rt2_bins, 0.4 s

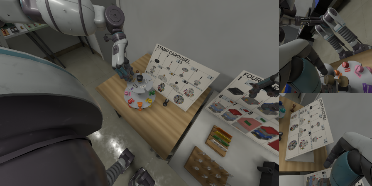R 621 -163 314, 10 -5 -99, 50 87 0, 16, tips 21 33 153, 23 83 154, 9 55 93. L 407 333 244, 22 -44 -87, 86 50 -3, 15, tips 22 -34 153, 23 -82 155, 9 -55 85. Base. Head 44 57. Camera 186 49 620, 39 38 -84, 69 -72 0

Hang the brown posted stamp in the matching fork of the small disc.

0 128 128 128 128 128 128 221 128 128 128 128 128 128 128 128 128 127 129 131 128 128 128 213 128 130 128 127 125 128 128 128 131 128 128 128 128 128
